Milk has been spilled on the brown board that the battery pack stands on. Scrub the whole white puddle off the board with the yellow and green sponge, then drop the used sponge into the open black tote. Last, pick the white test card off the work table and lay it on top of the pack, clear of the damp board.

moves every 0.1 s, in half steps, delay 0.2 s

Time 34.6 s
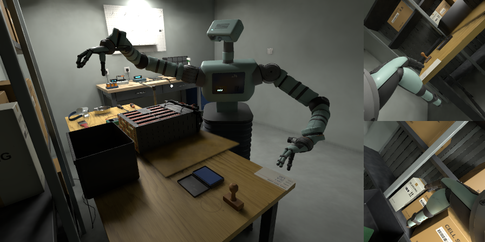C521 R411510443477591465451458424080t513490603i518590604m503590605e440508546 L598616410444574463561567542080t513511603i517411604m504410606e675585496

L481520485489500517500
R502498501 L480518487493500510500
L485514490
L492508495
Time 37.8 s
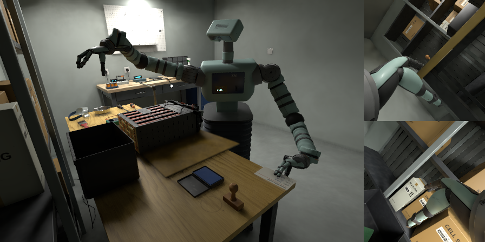C521 R411511443477591465450458424080t513490603i518590604m503590605e440508545 L592624405437564457553577536080t513511603i518411604m503410605e655599498

L510500507i500501500m501503501
L508500505
L507502504
L507496504t500495501i500502500m500501500
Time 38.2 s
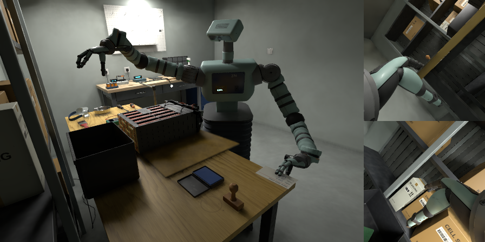C521 R411511443477591465451458424080t513490603i518590604m503590605e440508545 L594624406437564457553577536080t513511603i518411604m504410605e656600500

L507486504t500489501
L500474500497500505500t500487501i500501500
L493466493489500517500t500487500
L486468488486500522500t500488500
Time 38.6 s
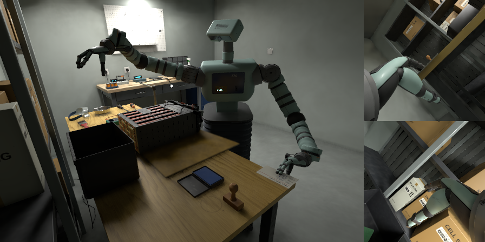C521 R411511443477591465451458424080t513490603i518590604m503590605e440508545 L594621407436563456552578536075t513501605i518416606m504411605e657599500

L483476489484500521500t500488500
L487484491487500516500t500486500
Lt500496500i500499500m500502500
Lt500494499i500503500m500505500
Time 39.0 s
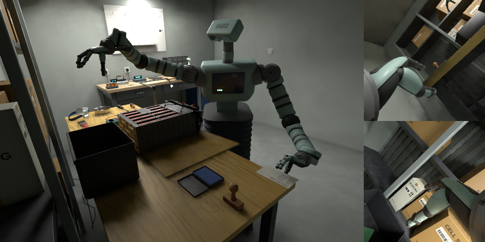C521 R411511443477591465450458424080t513490603i518590604m503590605e440508545 L591616404427548450540588527060t513486605i518416606m504411605e648602499

Lt500495500i500501499
Lt500496500i500506499m500509500
Li500509499m500512500
Lt500498500i500511500m500512500
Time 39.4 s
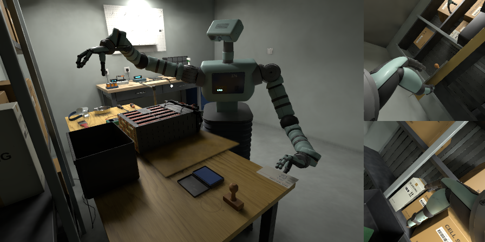C521 R411511443477591465451458424080t513490603i518590604m503590605e440508546 L590616404427547450539588527049t513480604i518420606m504417605e648602499

Li500512500m500512500
Li500512500m500512500
Li500512500m499512500
Lt500501500i500501500m499503500
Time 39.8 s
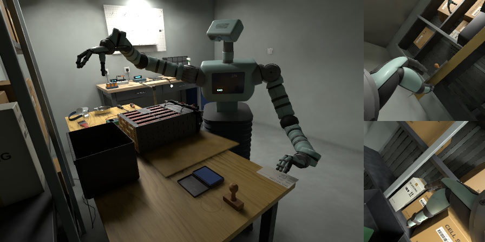C521 R411511443477591465450458424080t513490603i518590604m503590605e440508546 L590616404427547450539588527030t513478604i518437605m504435605e648602499

Lt500495499i500502500
Lt499500500i500504500m500504500
hold
L502496501t500502501
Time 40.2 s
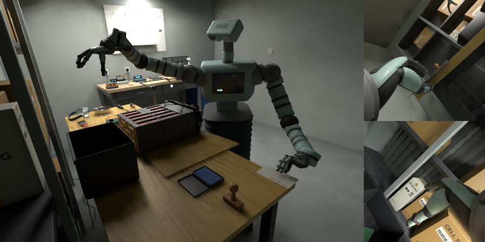C521 R411511443477591465450458424080t513490603i518590604m503590605e440508546 L590616404427547450539588527023t513477604i518441605m503439605e648602499

Lt500497500i500505500m500505500
L502496501499500502500t500499500i500502500m500503500e486504500
Lt501496499i500504499e484504502
Lt500498500i500503500m500502500
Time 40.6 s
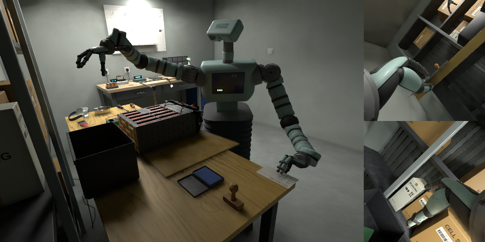C521 R411511443477591465451458424080t513490603i518590604m503590605e440508546 L591616404427547450539588526018t512476604i518446606m503444605e647603499

L503498502t500496500i500505500m500505500
Lm500505500
Lt500496500i500505500m500505500
Lt500496500i500505500m500505500
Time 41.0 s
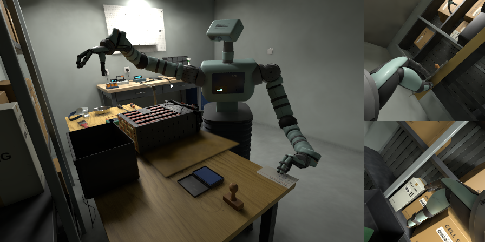C521 R411511443477591465451458424080t513490603i518590604m503590605e440508546 L591616404427547450539588526009t513472604i518451605m503449605e646603499

Lt500496500i500505500m500505500
Lt500496500i500506500m500505500
Lt500496500i500501500m500505500
Lt500498499i500503498m500501499
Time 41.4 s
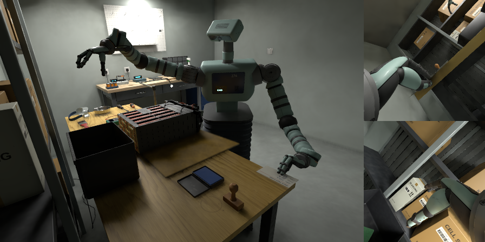C521 R411511443477591465450458424080t513490603i518590604m503590605e440508546 L591616404427547450539588526002t513469605i518455606m503454606e646603499

Lt500495498i499506497m500502498
Lt501491496i499508496m501503497
L502494501t501491497i499508497m501504498
L503488502
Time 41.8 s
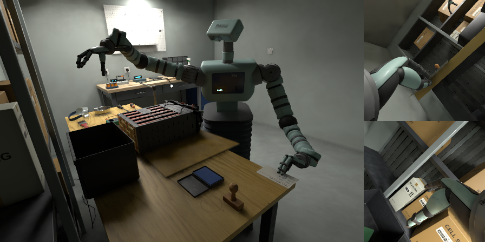C521 R411511443477591465450458424080t513490603i518590604m503590605e440508545 L591616404427547450538589526000t513467604i517456605m504455605e646603499

L502478504
L499468504
L491456506500502500500
L476446508501504498500
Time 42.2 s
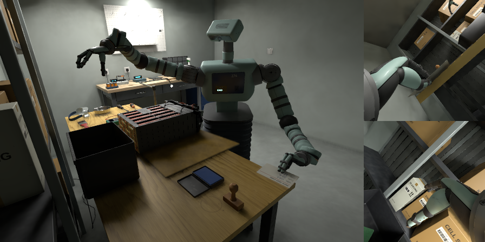C521 R411511443477591465451458424080t513490603i518590604m503590605e440508546 L591612404427547450539588526000t513466604i517457605m504456604e648603500

L456440509501508496500
L435438512501512496500
L418438516502514494500e507472457
L403438517501518491500e501466443
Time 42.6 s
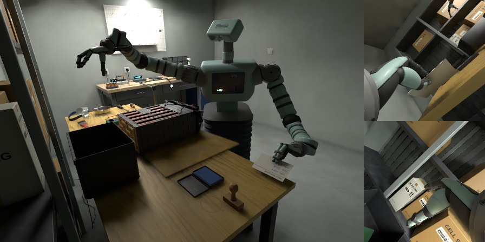C521 R411511443477591465450458424080t513490603i518590604m503590605e440508546 L578598406425550456543587525000t513466604i517457605m504456605e651600497

L396440520501518491500e491462437
L395442525500518493500e486456434
L397442530500518493500e480448432
L395442536501518491500
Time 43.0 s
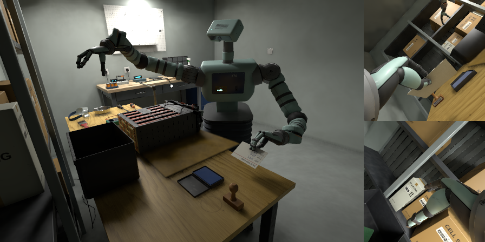C521 R411511443477591465450458424080t513490603i518590604m503590605e440508546 L558588410424554465551584519000t513466604i517457605m504456605e650592484

L395442539501516491500
L396444542501516491500
L398446546501518491500
L401446550503518492500e445412438
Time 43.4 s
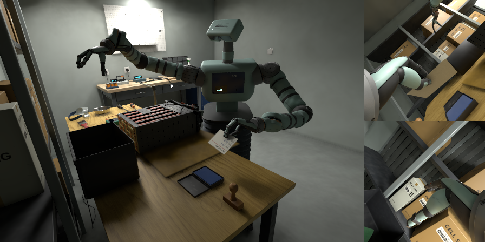C521 R411511443477591465450458424080t513490603i518590604m503590605e440508546 L534576419424560475558580513000t513466604i517457605m504456605e644577468

L402448558503516492500e440396442
L405450565501516491500e429414458
L408450571501518491500
L409454577501516491500
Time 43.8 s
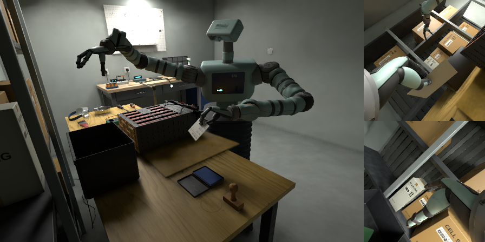C521 R411511443477591465450458424080t513490603i518590604m503590605e440508546 L510565433425565486565576505000t513466604i517457605m504456605e631557457

L413458582500516493500
L418462585501518491500
L424466591501518491500
L429472597501518491500
